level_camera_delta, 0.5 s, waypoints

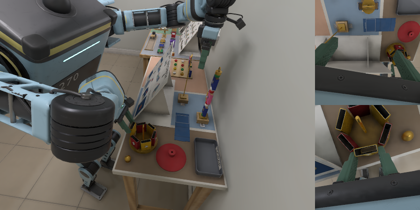R -89 528 433, 42 90 -10, -24 0 -97, 41. L 195 279 574, 0 100 0, -37 0 -93, 110. Base. Camera 614, 4 68 73, 100 -5 0

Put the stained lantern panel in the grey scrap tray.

R500456484500498500499
